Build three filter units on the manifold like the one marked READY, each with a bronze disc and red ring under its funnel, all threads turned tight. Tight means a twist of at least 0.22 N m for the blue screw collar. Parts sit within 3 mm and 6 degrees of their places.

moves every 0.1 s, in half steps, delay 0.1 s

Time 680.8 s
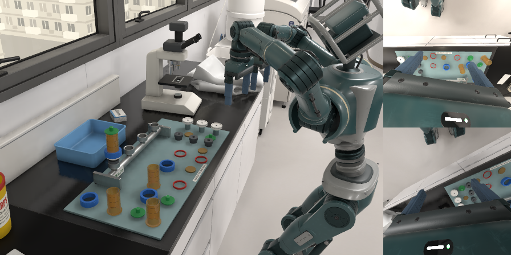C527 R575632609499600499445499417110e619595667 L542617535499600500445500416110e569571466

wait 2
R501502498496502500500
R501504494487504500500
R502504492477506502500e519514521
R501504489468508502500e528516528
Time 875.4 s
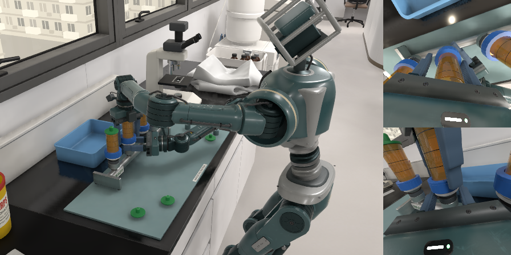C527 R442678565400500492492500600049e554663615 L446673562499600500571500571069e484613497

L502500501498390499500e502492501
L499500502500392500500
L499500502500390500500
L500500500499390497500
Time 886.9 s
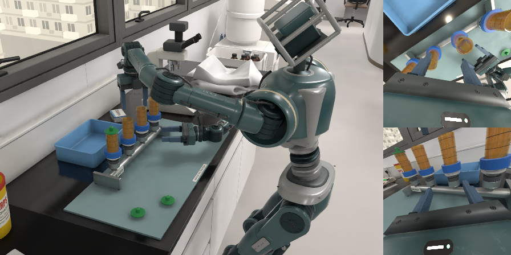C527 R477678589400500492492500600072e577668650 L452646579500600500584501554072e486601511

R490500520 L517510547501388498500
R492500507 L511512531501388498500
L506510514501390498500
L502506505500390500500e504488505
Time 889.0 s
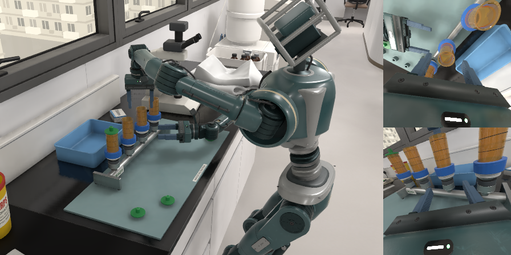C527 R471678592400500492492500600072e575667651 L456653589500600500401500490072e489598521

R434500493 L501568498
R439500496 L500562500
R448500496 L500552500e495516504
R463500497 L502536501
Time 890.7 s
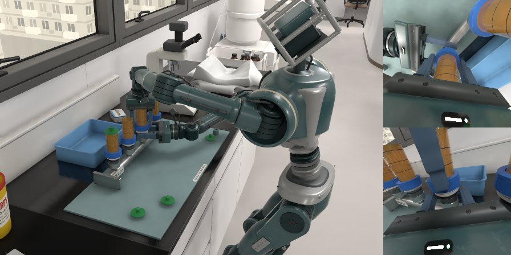C527 R452678590400500492492500600049e564664640 L456672589500600500400500490058e486605521

L500500500500556500500
L499500502499584502500
L499500502501600503500
L499500502501608503500
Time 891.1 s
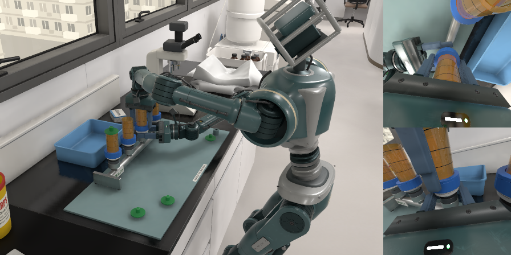C527 R452678590400500493493500600049e564664640 L456672589500600499407500535058e486606521

L500500500502610501500
L500500500502610501500
L500498500502610501500
L500498500502610501500
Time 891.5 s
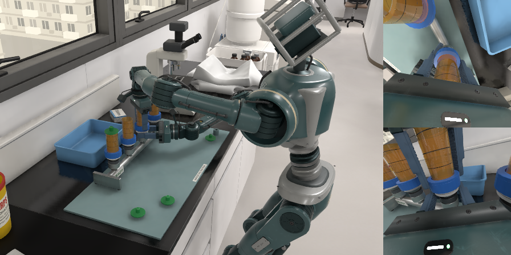C527 R452678590400500492492500600049e564664640 L456672589500600500470500596058e486609520

L500498500501610503500
L500498500501610503500e500502496
L500498500502610501500
L501498498502610501500
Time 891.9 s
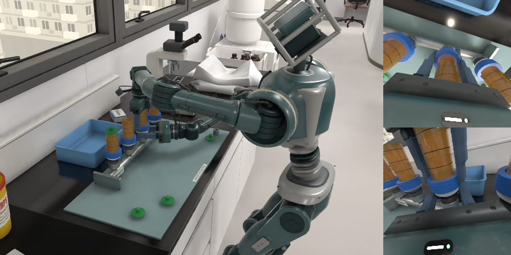C527 R452678590400501492492499600049e564664640 L456672589499600500549500587058e485611520

L501498498502610501500
L499498497500610500500
L499498497500608500500
L499498497501610503500e499500497
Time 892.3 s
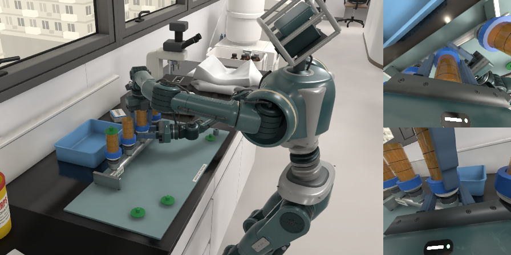C527 R452678590400501492492499600049e564664640 L456673589500600500597500525058e485613520

L499498497501610503500
L499498497499610502500
L497498496499610502500
L497498496499610502500
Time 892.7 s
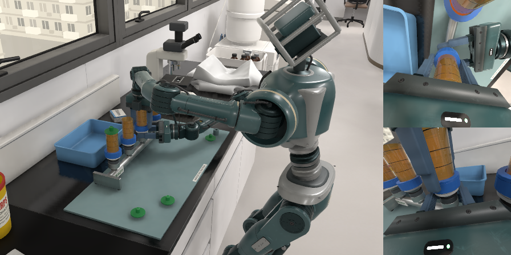C527 R452678590400501492492500600049e564664640 L456673589500600500585500447058e485613519

L497498496501610503500
L496498498501610503500
L496496498501608503500
L496496498501608503500e500494500
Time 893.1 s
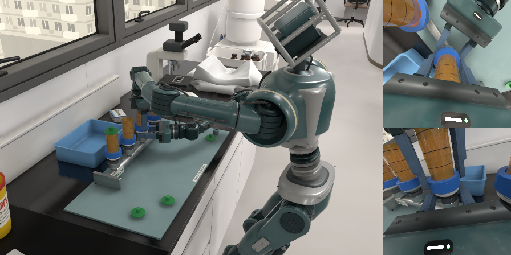C527 R452678590400501492492500600049e564664640 L456673589500600500529500404058e485615519

L496496498501610503500
L496496498501610503500
L496496500501606503500
L496496500501592503500
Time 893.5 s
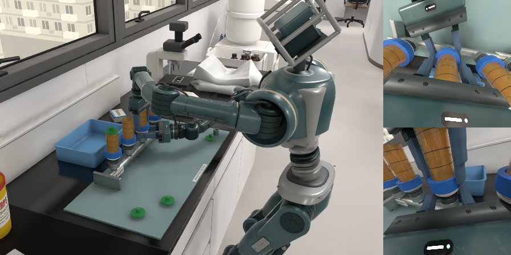C527 R452678590400501492492500600049e564664640 L456673589500600500451500413058e485615519

L497496501501572503500
L497498501501540503500
L497498501500514500500
hold
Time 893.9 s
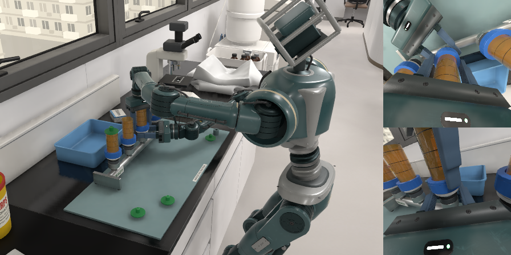C527 R452678590400500493493500600049e564664640 L456673589500600500419500441058e485616519

hold
L498496499501500503511
hold
hold
